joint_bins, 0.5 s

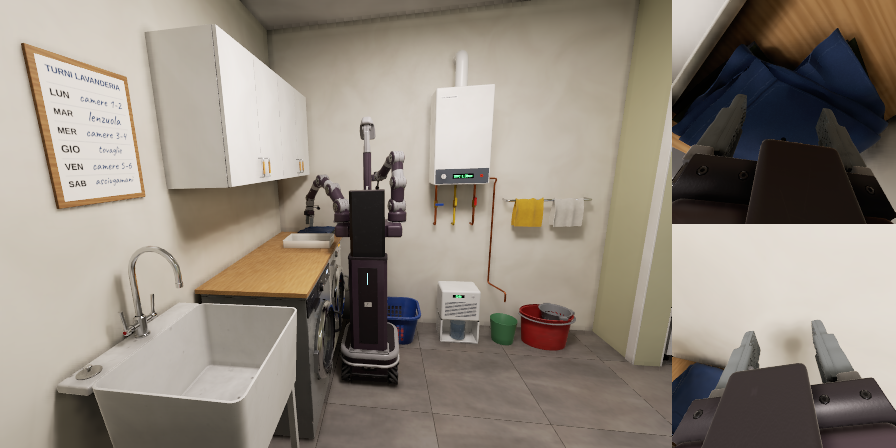R joints -23 -7 2 127 7 -21 -7, 496 -12 1349, 92 34 -21, 35 -94 1, 60. L joints 40 45 10 75 -5 46 88, 438 528 994, 1 9 -100, 82 57 6, 80. Torso joints 771. Base. Camera -2005 -107 1484, 97 16 -19, 16 -99 -3

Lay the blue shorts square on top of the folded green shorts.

128 128 128 128 127 128 129 163 148 145 131 119 144 128 127 209 128 128 128 128
